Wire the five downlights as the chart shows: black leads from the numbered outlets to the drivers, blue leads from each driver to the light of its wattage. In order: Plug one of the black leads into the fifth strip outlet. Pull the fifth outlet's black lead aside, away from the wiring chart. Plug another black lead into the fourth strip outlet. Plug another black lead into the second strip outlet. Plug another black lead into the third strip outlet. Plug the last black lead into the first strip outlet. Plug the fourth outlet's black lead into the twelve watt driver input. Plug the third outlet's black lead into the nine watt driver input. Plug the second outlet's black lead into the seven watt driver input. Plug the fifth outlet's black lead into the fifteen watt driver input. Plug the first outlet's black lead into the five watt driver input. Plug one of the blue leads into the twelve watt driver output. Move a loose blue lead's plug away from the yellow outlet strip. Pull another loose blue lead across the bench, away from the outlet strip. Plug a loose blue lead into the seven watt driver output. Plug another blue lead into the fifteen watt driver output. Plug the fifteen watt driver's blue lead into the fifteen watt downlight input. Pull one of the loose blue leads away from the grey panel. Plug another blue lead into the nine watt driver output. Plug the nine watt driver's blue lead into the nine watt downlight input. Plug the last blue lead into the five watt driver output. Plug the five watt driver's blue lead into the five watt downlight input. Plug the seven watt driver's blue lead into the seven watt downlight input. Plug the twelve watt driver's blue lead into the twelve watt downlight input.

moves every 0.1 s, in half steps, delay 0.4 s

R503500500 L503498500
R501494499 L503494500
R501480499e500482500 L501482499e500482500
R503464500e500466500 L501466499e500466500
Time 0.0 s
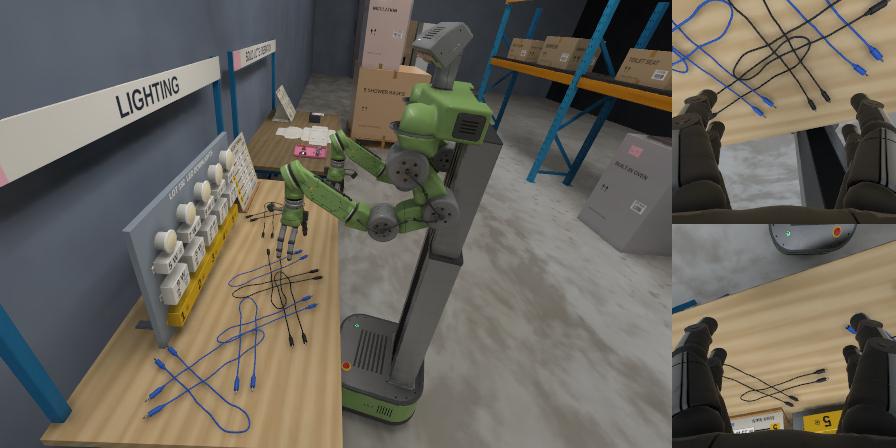C532 R514660558500600500473500404126t518426647i518574647m482574647r482426647e585626550 L478660468500600500527500596126t518574647i518426647m482426647r482574647e549625456

R503452500e500458500 L501452501e497458500
R503448500e501458499 L503448500e497458500
R501452499e500458500 L501452499e500456500
R501454499e500458500 L501454499e500456500
R503456500e500458500 L503454500e500456500
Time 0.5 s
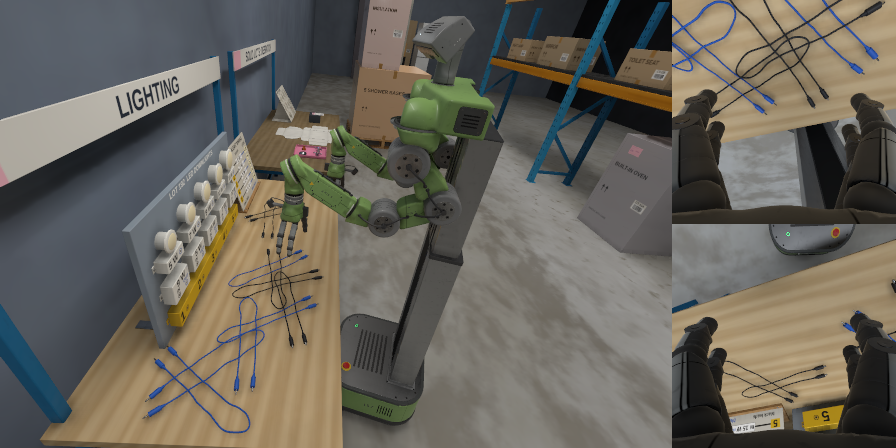C532 R514653558500600500473500404126t518426647i518574647m482574647r482426647e585619550 L478654468500600500527500596126t518574647i518426647m482426647r482574647e549618456

R501462501e500458500 L503460500e503456500
R501476499e500472500 L501476499e503472500
Le500488500
hold
R501498501 L501500501
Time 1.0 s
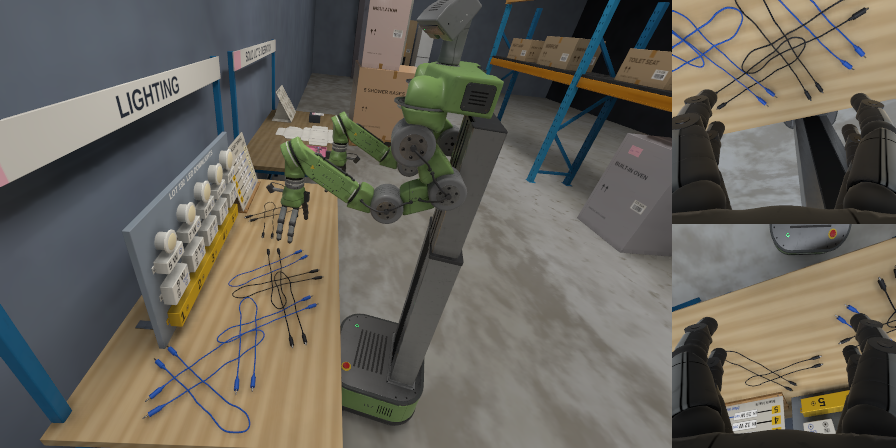C532 R514641558500600500473500404126t518426647i518574647m482574647r482426647e585607550 L478641468500600500527500596126t518574647i518426647m482426647r482574647e549606456

hold
hold
hold
hold
hold
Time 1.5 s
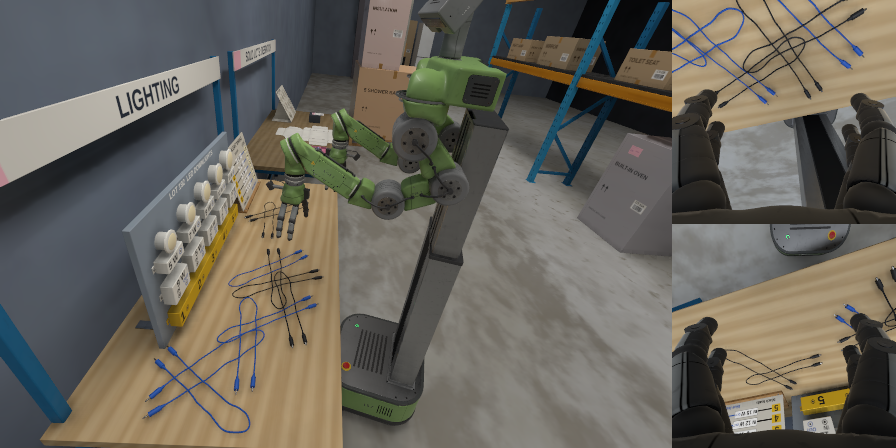C532 R514640558500600500473500404126t518426647i518574647m482574647r482426647e585605550 L478640468500600500527500596126t518574647i518426647m482426647r482574647e549605456

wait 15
B503500503
B512500515
B525500531
L493502501 B536500545
B543500553
B546501556
B543501553
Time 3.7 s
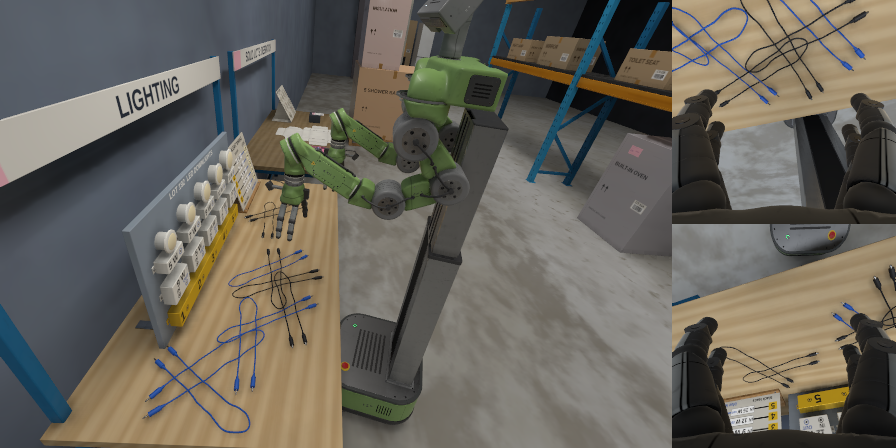C532 R510640556499600500476500403126t518426647i518574647m482574647r482426647e582605550 L477640465499600500524500597126t518574647i518426647m482426647r482574647e548605456

B535500543
B522500529
B509501512
hold
hold
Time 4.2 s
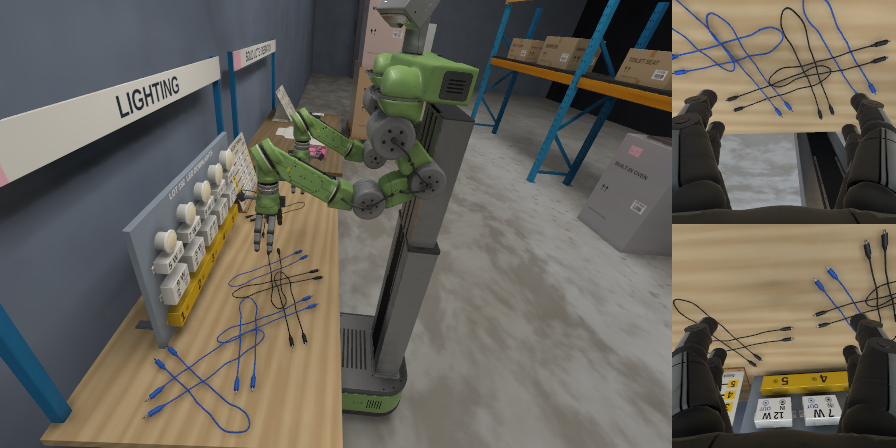C532 R474641545501600500496500400126t518426647i518574647m482574647r482426647e550605552 L460641449501600500504500600126t518574647i518426647m482426647r482574647e535605453

hold
hold
hold
hold
hold
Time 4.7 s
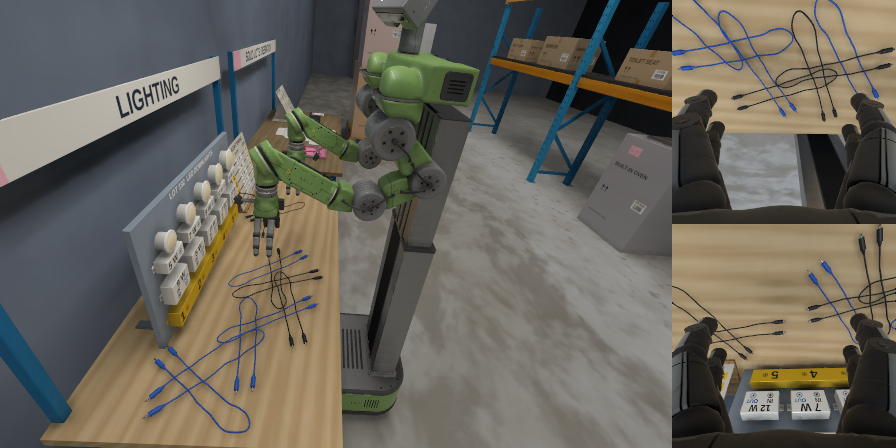C532 R473640541499600500499500400126t518426647i518574647m482574647r482426647e543605552 L461640445499600500501500600126t518574647i518426647m482426647r482574647e532605452

hold
hold
R483504502500498500500t500503500i500498500m500498500r500502500 L482502492500510500500t500497500i500503500m500503500r500497500
R452510503500496500500t500508500i500492500m500492500r500508500 L456510481500522500500t500492500i500509500m500509500r500491500
R422518506500494500500t500512500i500488500m500488500r500512500 L426516467500534500500t500488500i500512500m500512500r500488500
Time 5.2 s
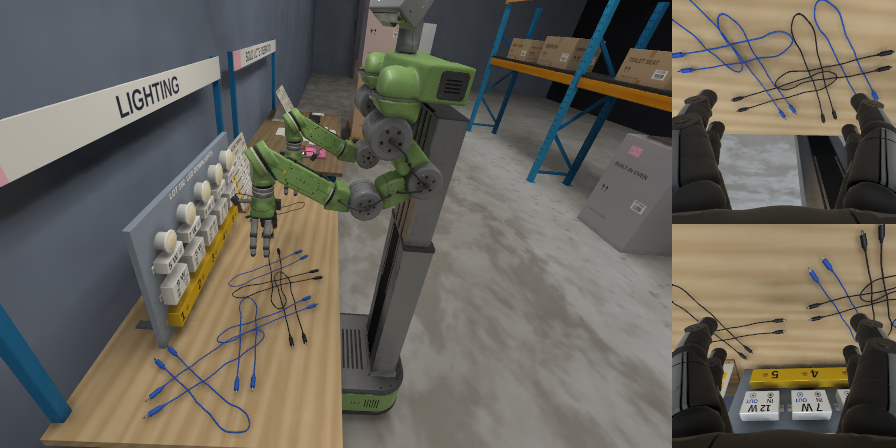C532 R470640541500600500499500400126t518426647i518574647m482574647r482426647e542605552 L459640445500600500501500600126t518574647i518426647m482426647r482574647e531605452

R402524511503492500500t500511500i500489500m500489500r500511500 L410520455500544500500t500489500i500511500m500511500r500489500
R393526516503490500500t500508500i500489500m500489500r500511500 L418522445500552500500t500492500i500511500m500511500r500489500e423508478
R404530523501488501500t500506500i500489500m500489500r500511500e446508498 L440524441500556503500t500494500i500511500m500511500r500489500e444504478
R447540540501486504500t500504500i500489500m500489500r500511500e472494502 L484524441498562504500t500495500i500511500m500511500r500489500e482510481
R493552555503482506500t500505500i500489500m500489500r500511500 L524522443498564504500t500495500i500511500m500511500r500489500e515512487
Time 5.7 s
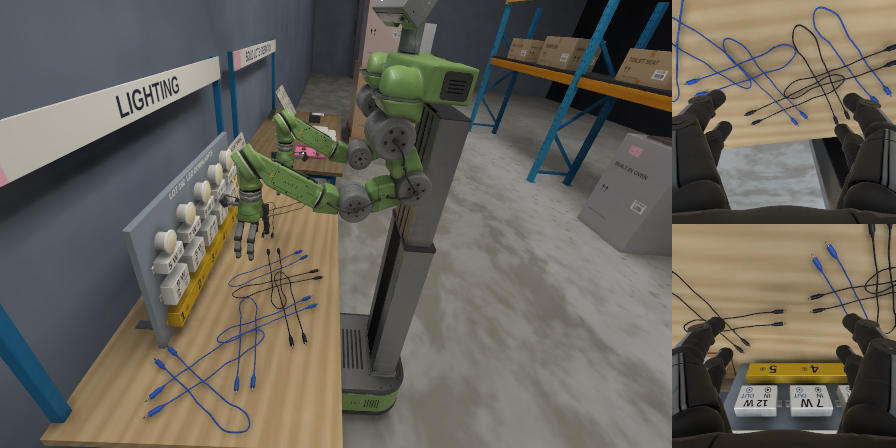C532 R459643543501600500503500400112t518436647i518564647m482564647r482436647e533607551 L449643440501600500521500598112t518564647i518436647m482436647r482564647e522606450

R537560558504478504500t500507499i500489497m500489497r500511497e514520506 L545524445500564503500t500493499i500511496m500511496r500489496e529514490
R558564558504476504500t500508500i500489493m500489493r500511493e527512505 L548524446500564503500t500492499i500511492m500511492r500489492e527518491
R544574560504474504500t500509500i500488488m500488488r500512488 L546526447499566501500t500491500i500512487m500512487r500488487
R518584562504472504500t500509497i500488486m500488486r500512486 L548530448497566500500t500491497i500512487m500512487r500488487
R489584562506470503500t500509494i500489490m500489490r500511490 L550530448499564499500t500491494i500511491m500511491r500489491
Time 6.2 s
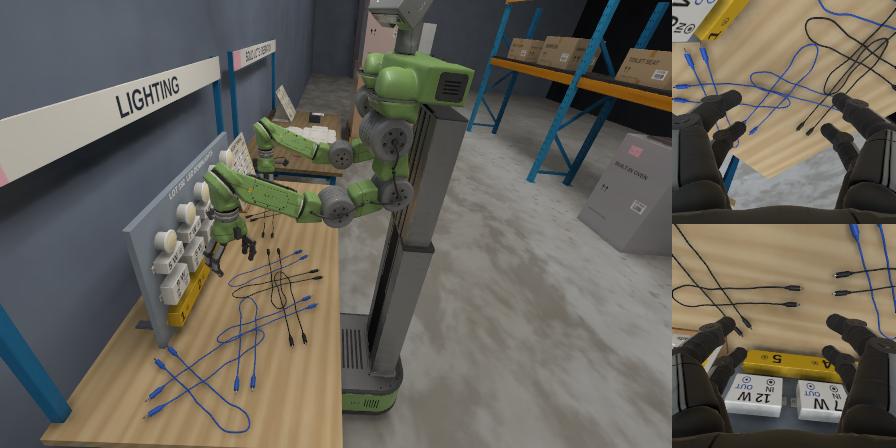C532 R443655552501600503517503401087t518445647i518548647m482548647r482452647e518608551 L441650424501600500570499572087t518554647i518452647m482452647r482548647e511608445

R466580561506472503500t500508491i500490495m500490495r500510495 L556528452500564500500t500491491i500511496m500511496r500489496
R452576560506472503500t500510487i500490498m500490498r500510498 L560528453500564500500t500489488i500510499m500510499r500490499
R442568555505474506500t500511489i500494499m500494499r500506499 L562526455499564499500t500489490i500506500m500506500r500494500
R429550543505478506500t500509493i500494500m500494500r500506500 L559526455499564499500t500491494i500505500m500505500r500495500
R418538529504480504500t500507498i500496500m500496500r500504500 L553526451499566499500t500494498i500504500m500504500r500496500
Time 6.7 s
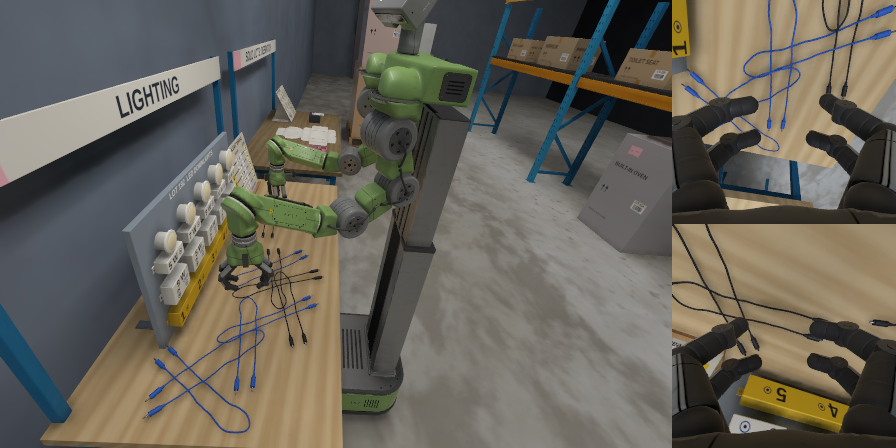C532 R448676569498600506542506409054t518460643i518530631m482530631r482470631e527615553 L454658409500600500598500518054t518540642i518471631m482471631r482529631e520615443

R430544515503484503500t500507499 L549528450499566499500t500495499
R452554503503490503500t500506500 L546528450499564499500t500495500
R475546499503494503500t500505500 L547526454500564500500t500497499i500501499m500501499r500499499
R492530500501496504500t500504500 L551526458499564501500t500496499i500505498m500505498r500495498
R500514500t500501499i500496498m500496498r500504498 L558526469497564500500t500498500i500500499m500500499r500500499
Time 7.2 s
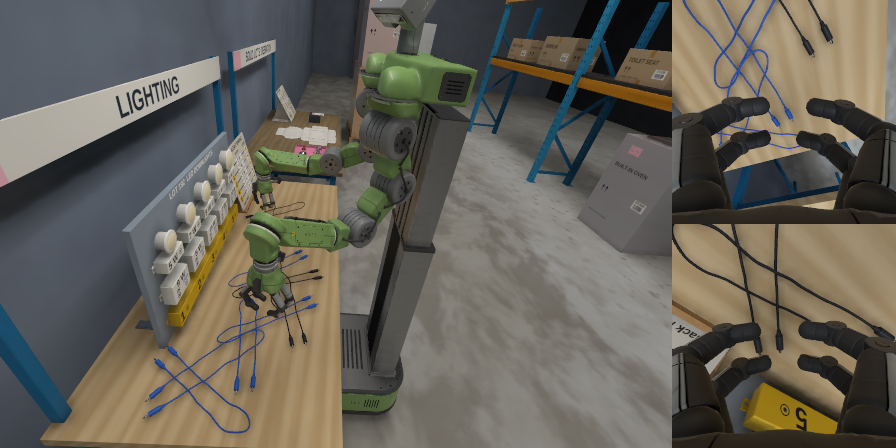C532 R430693581494600508560510421031t518473631i518520631m482520631r482480631e509618558 L470665396500600500591500457030t518526631i518480631m482480631r482520631e527624443

R501504501t500501500i500499500m500499500r500501500 L560526477499564499500t500498499i500502499m500502499r500498499
Rt500501500i500501500m500501500r500499500 L549524480499558499500t500498500i500497501m500497501r500503501
Ri500502501m500502501r500498501 L535520479499548499500i500498501m500498501r500502501
L522514483499536499500
L512508486500524500500
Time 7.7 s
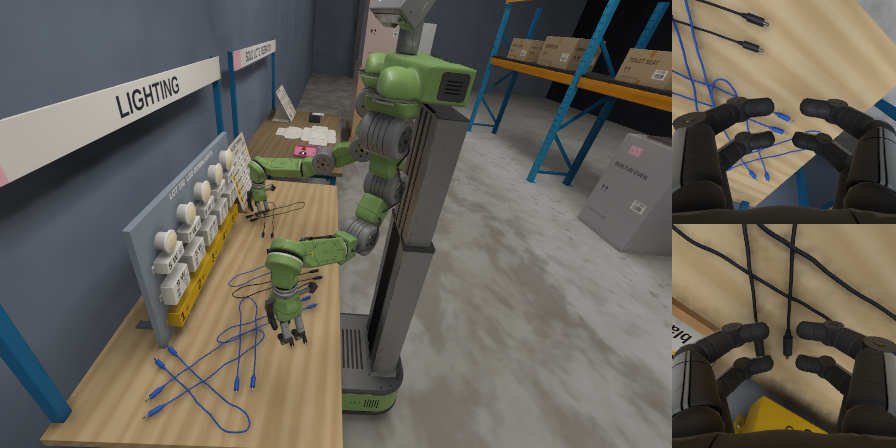C532 R424702581493599508564511424022t518480630i518518630m482518630r482482630e502619560 L484673385499600500550501413022t518521630i518483630m482483630r482517630e531630442

hold
L504500499
hold
hold
hold
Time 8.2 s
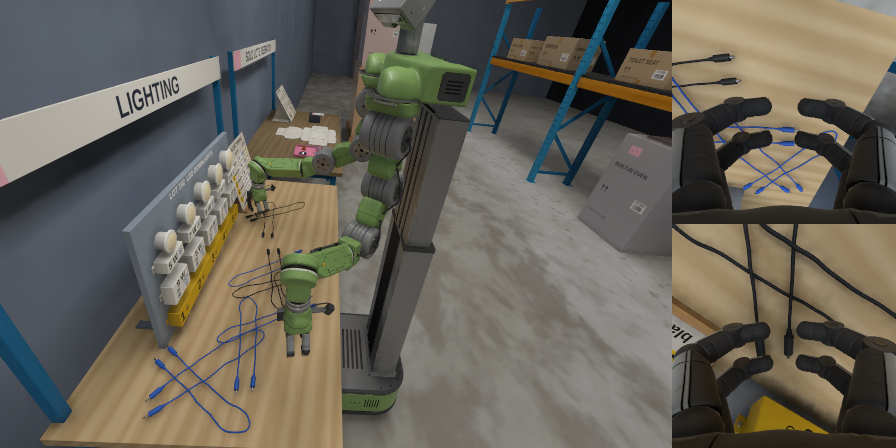C532 R424702581492599509564511424022t518481631i518519631m482519631r482481631e502619560 L490678380500600501516501401022t518519630i518481631m482481631r482519631e532633442

hold
R503508500500502500500
R503518500500504500500
R501528499500504500500
R503532497500504500500
R503526500
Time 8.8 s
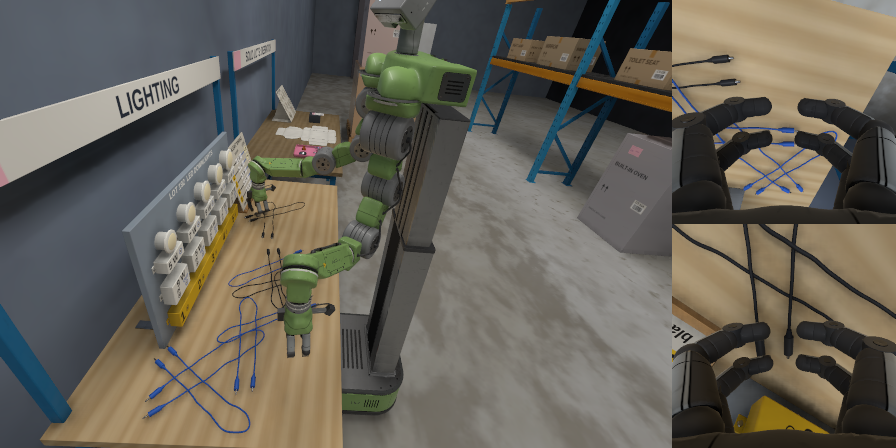C532 R424702581492599509563511424022t518481631i518519631m482519631r482481631e502620560 L491678380500600500517500401022t518519630i518481631m482481631r482519631e532633442

R503516500
R503506500
R503502500500500500500
hold
hold
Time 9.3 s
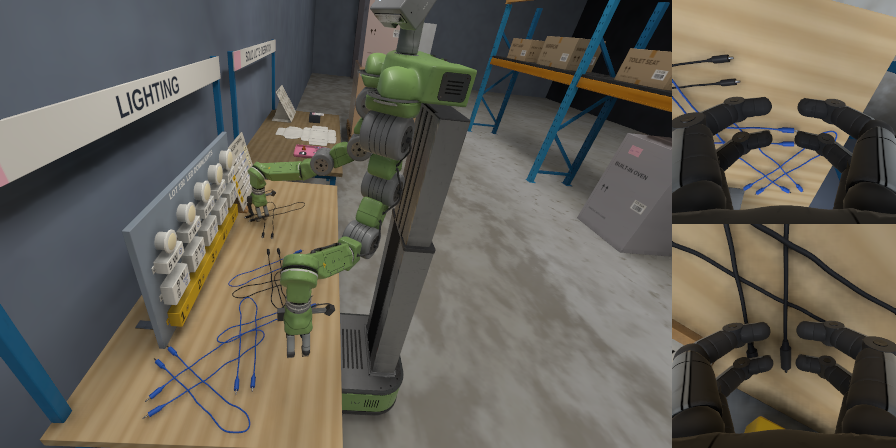C532 R424709580493599509561511422022t518481631i518519631m482519631r482481631e500621560 L491678380500600500517500401022t518519630i518481631m482481631r482519631e532633442

hold
hold
R501498501
hold
hold
R503498500
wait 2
R501500501
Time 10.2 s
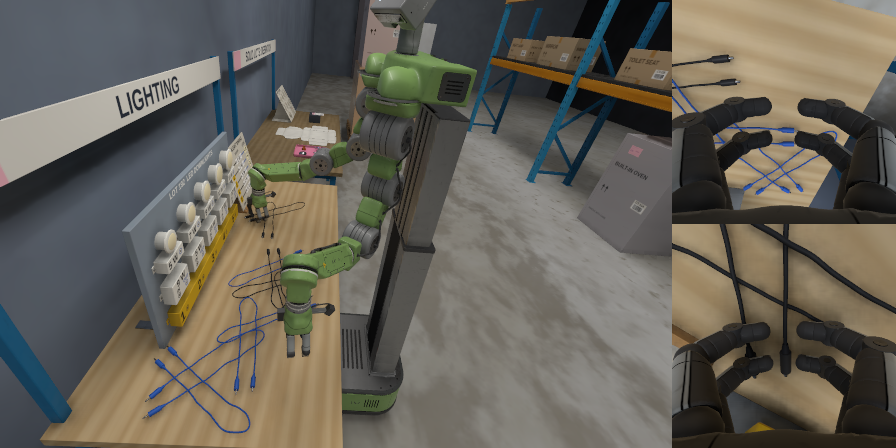C532 R425710580493599509561511422022t518481631i518519631m482519631r482481631e500621560 L491678380500600500517500401022t518519630i518481631m482481631r482519631e532633442

R501504501
R501506501
R503506500
R500506500
R500506500
R501506501
R503510500
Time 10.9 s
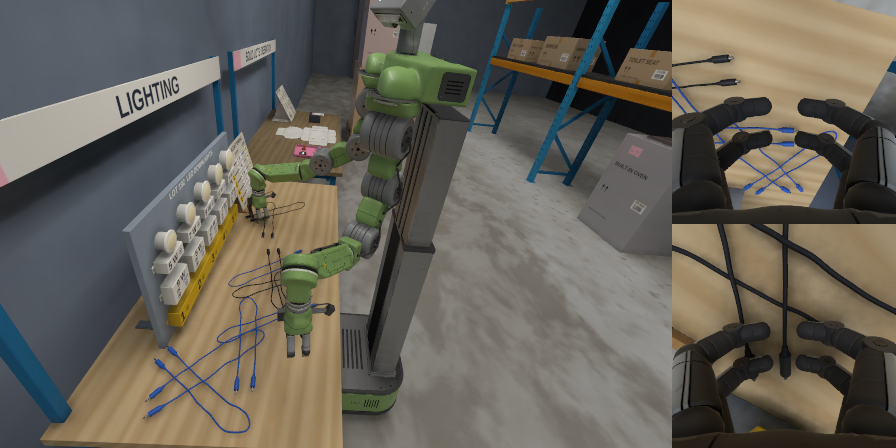C532 R425712581494599509561511422022t518481631i518519631m482519631r482481631e499621560 L491678380500600500517500401022t518519630i518481631m482481631r482519631e532633442

R503512500
R503498500
hold
Ri500500501
hold
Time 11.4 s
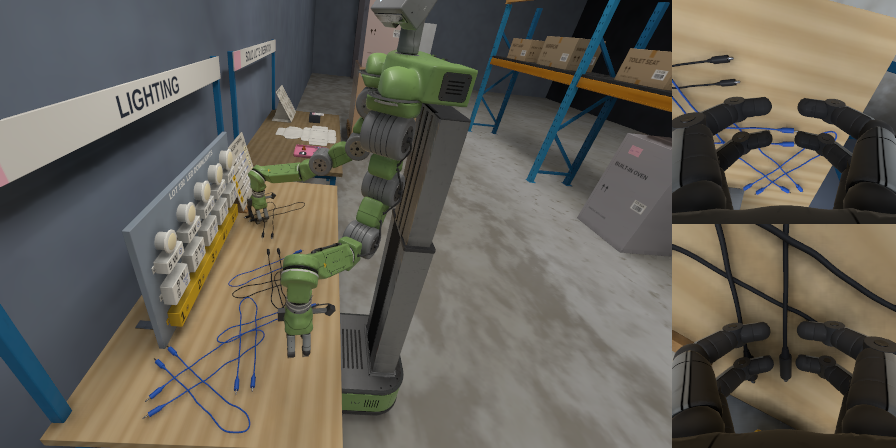C532 R424712581493599509561512422022t518481631i518519630m482519630r482481630e498621560 L491678380500600501517501401022t518519630i518481631m482481631r482519631e532633442

hold
hold
hold
R501500501
hold
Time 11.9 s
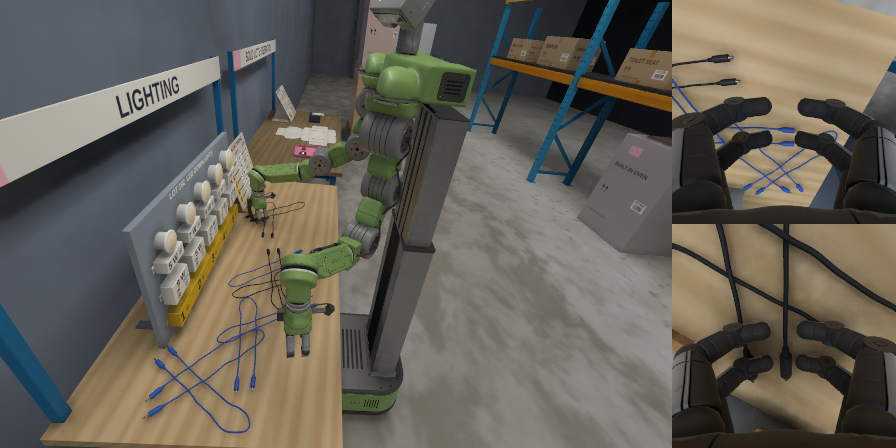C532 R424712580493599509561511422022t518481630i518519631m482519631r482481630e499621560 L490678380500600500517500401022t518519630i518481631m482481631r482519631e532633442

hold
hold
R503502500
R503504500i500500499
hold
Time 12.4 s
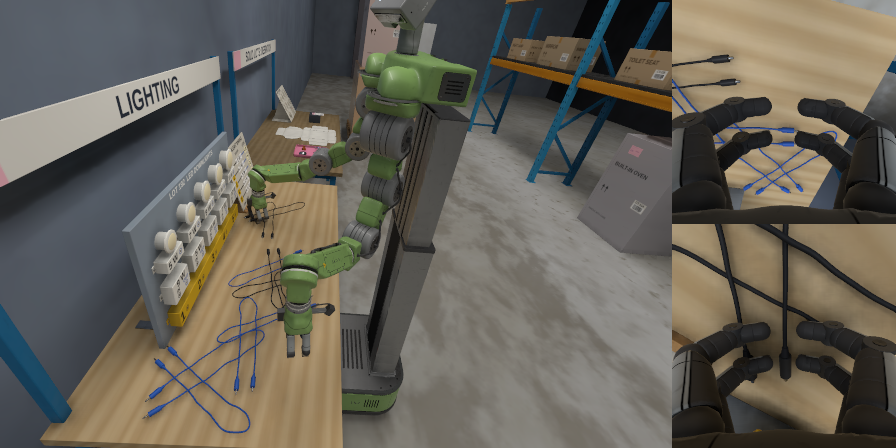C532 R424712581493599509561511422022t518481630i518519631m482519631r482481631e499621560 L491678380500600500517500401022t518519630i518481631m482481631r482519631e532633442

hold
hold
Rt500505500i500496501m500495500r500505500
hold
Rm500495500
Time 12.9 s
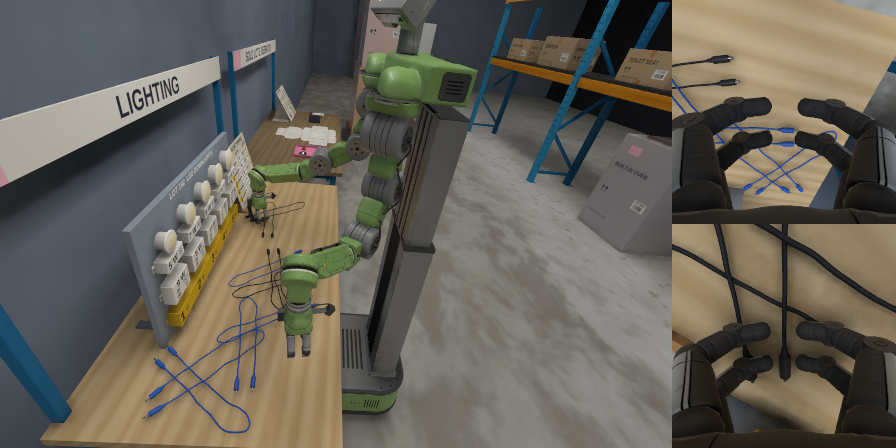C532 R424712580493599509561511422022t518481630i518519630m482519631r482481630e499621560 L491678380500600501517501401022t518519630i518481631m482481631r482519631e532633442

Rt500503500i500495500m500495500r500505500
R504504502500500500500t500503500i500495500m500495500r500504500
Ri500495500m500495500r500504501
R501504501t500503500i500495500m500500499r500499501
Rt500503500i500494499m500501499
Rt500504500i500494499
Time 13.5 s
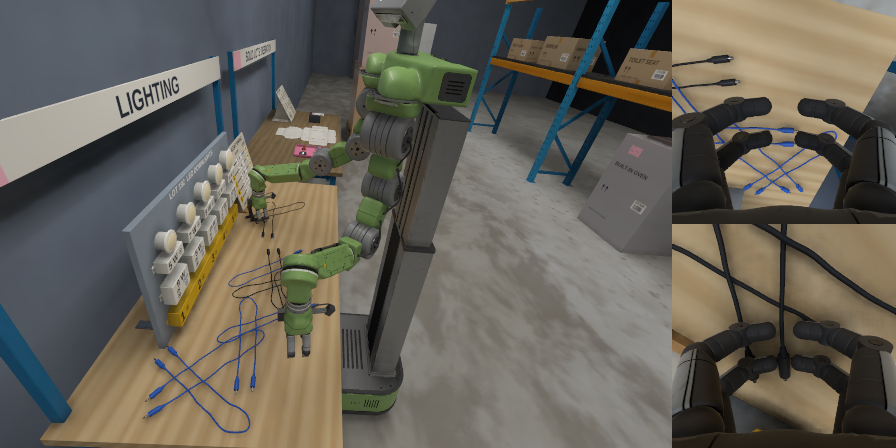C532 R424712580493599509561512422013t518486631i518515631m482513631r482487630e499621560 L491678380500600501517501401022t518519630i518481631m482481631r482519631e532633442

Rt500504500i500494500r500499500
Rt500504500i500495500
Rt500504500i500495500
Rt500504499i500499499
Rt500500499i500498499
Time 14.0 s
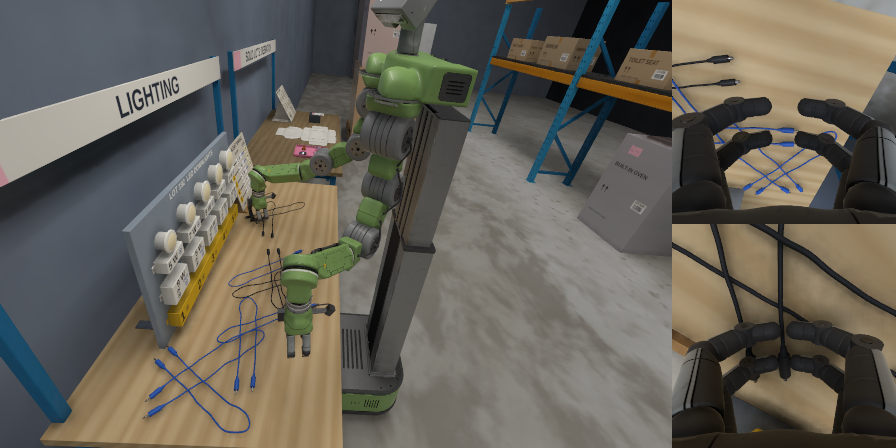C532 R424712580493599509561512421001t518491631i518509631m482513630r482487631e499621560 L491678380500600501517501401022t518519630i518481631m482481631r482519631e532633442

Rt500506495i500489493m500491496r500509496
Rt500511491i500481487m500483490r500517490
Rt500515489i500477483m500479486r500521486
Rt500514489m500480487r500519488
R504500502t500515489m500480486r500520487
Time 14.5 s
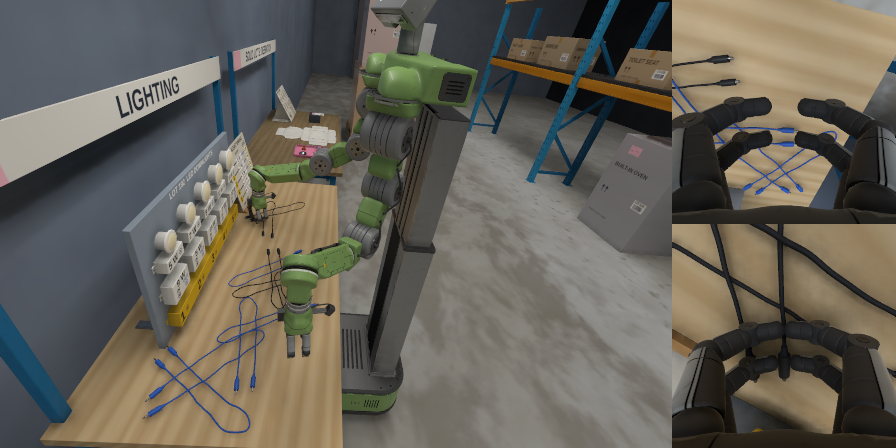C532 R424712580493599509561512422000t518493632i518508632m482513630r482486630e499621560 L491678380500600501517501401022t518519630i518481631m482481631r482519631e532633442

R504494502i500477483m500479486
R503484500
R501474501t500515488r500521486
R503470500
R501470501
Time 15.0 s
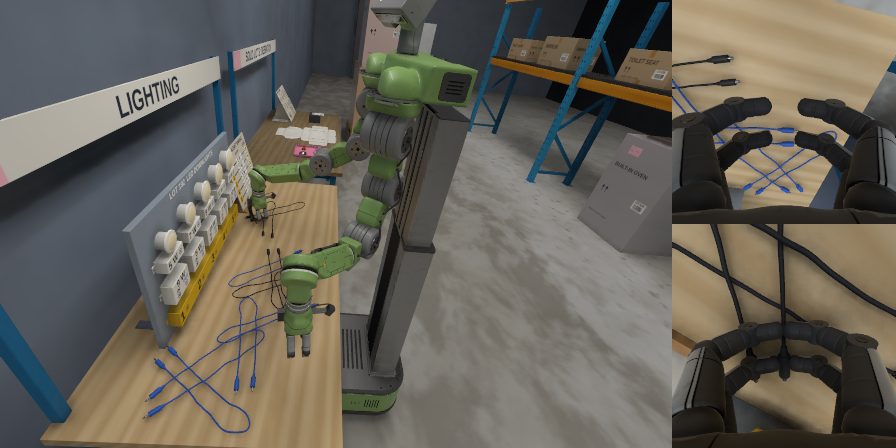C532 R424712580493599509561512422000t518493631i518507631m482511630r482488629e499621560 L491678380500600501517501401022t518519630i518481631m482481631r482519631e532633442

R503478500
hold
R500498500
hold
hold
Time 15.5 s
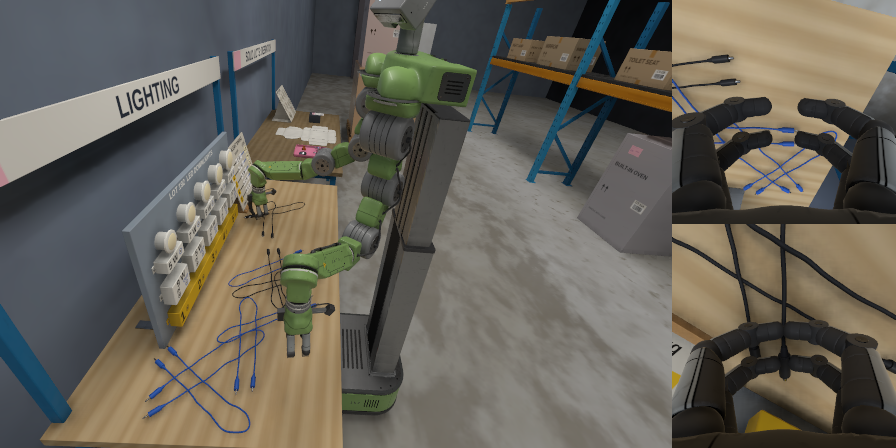C532 R425706581493599509561512422000t518493631i518507631m482511630r482488629e501621560 L491678380500600500517500401022t518519630i518481631m482481631r482519631e532633442

hold
Ri500476482
hold
hold
hold
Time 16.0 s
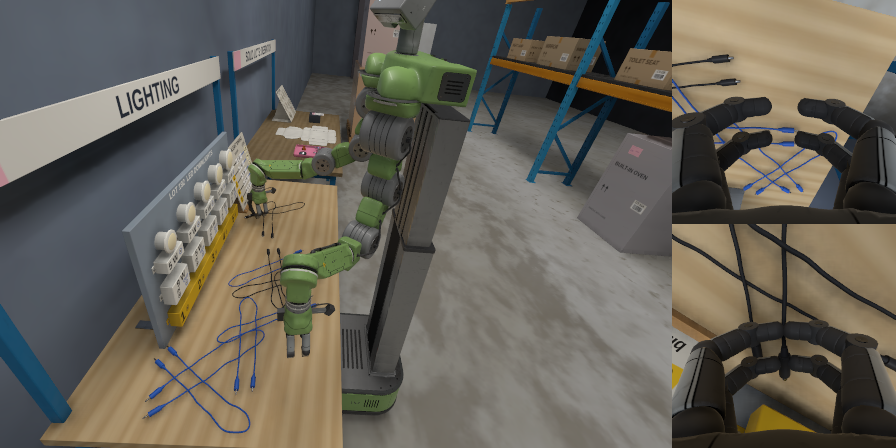C532 R425705580493599509561511422000t518493631i518507631m482511630r482488629e502620560 L490678380500600500517500401022t518519630i518481631m482481631r482519631e532633442

R507476499499506501500
R518452499497510500500
R545438499496516501500
R568440489494526503500
R566462456490542504500
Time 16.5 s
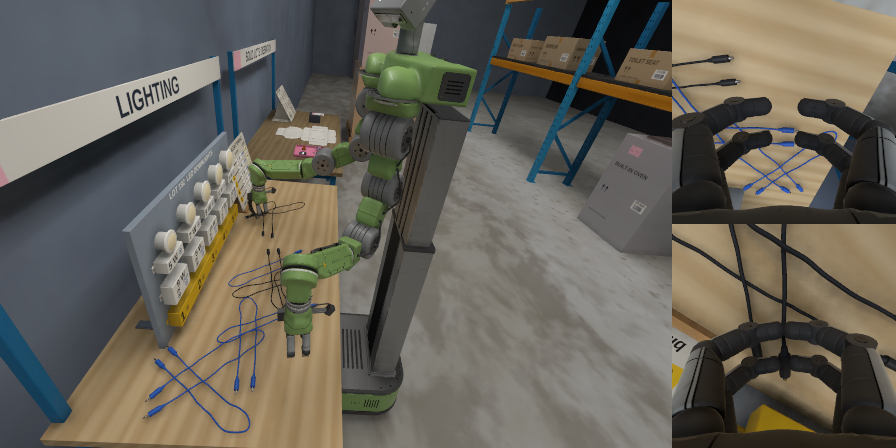C532 R425704580493599509561511421000t519493631i518507631m482511630r482489629e503620559 L491678380500600500517500401022t518519630i518481631m482481631r482519631e532633442

R540490423486554505500
R491512416484556506500
R447524430487552506500
R424526458491536505500
R422524482494522505500
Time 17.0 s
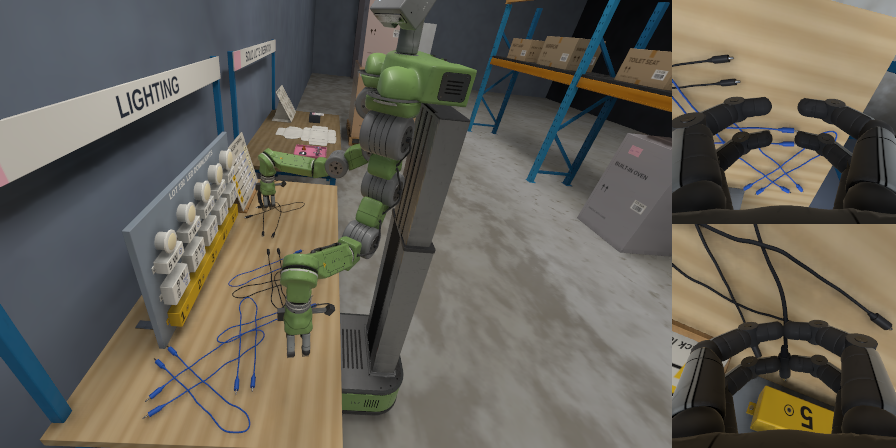C532 R436692576491599506542509410000t519493631i518507631m482511630r482489629e517621556 L491678380500600500517500401022t518519630i518481631m482481631r482519631e532633442

R441516494496512504500
R465508500497506503500
R486502502500504503500m500478485
hold
hold
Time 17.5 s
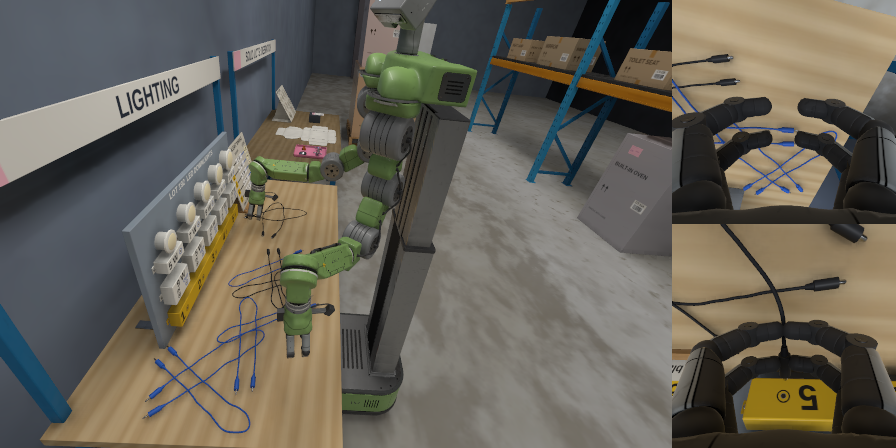C532 R424697560487599500503501400000t519493631i518507631m482512630r482488629e508623554 L490678380500600500517500401022t518519630i518481631m482481631r482519631e532633442

hold
hold
R500500500
R496500501
R493498501500498500500
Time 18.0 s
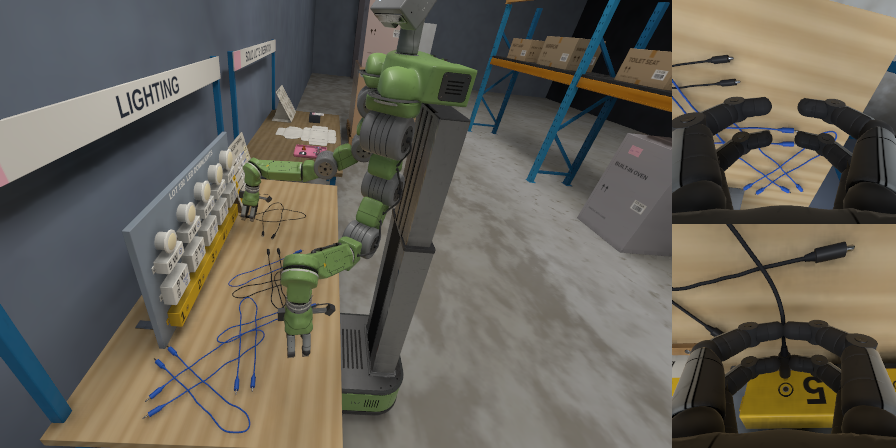C532 R419698560486599500500500400000t519493631i518507631m482512630r482488629e503622554 L491678380500600500517500401022t518519630i518481631m482481631r482519631e532633442

R490498501
R490500501
R490500501
R490498501
R493498501
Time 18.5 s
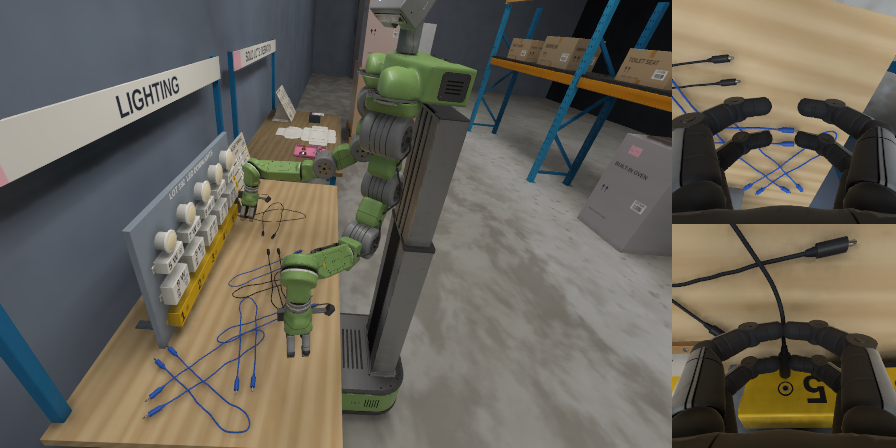C532 R417698560486599500500500400000t519493631i518507631m482512630r482488629e502621554 L491678380500600500517500401022t518519630i518481631m482481631r482519631e532633442

R493498501
R490496501
R487496501t500516488
R487492501
R484486501
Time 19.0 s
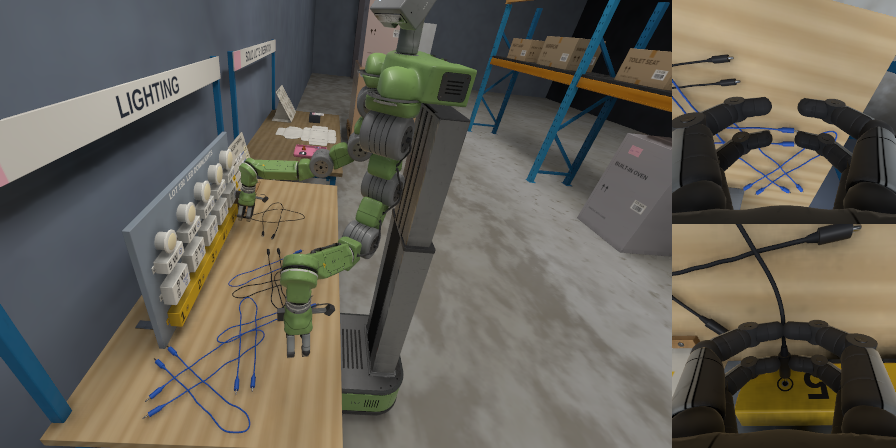C532 R415699560487599500501500400000t519493631i518507631m482512630r482488629e498620555 L491678380500600500517500401022t518519630i518481631m482481631r482519631e532633442

R483484502
R480482502
R477482502
R474484502
R472486502
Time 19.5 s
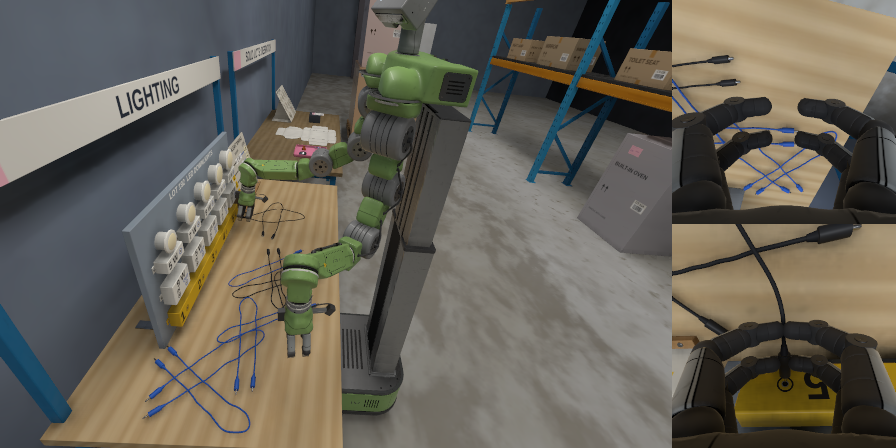C532 R415699560487599500500500400000t519493631i518507631m482512630r482488629e497620555 L491678380500600500517500401022t518519630i518481631m482481631r482519631e532633442

R470486503
R469486501
R469486501
hold
R477490502
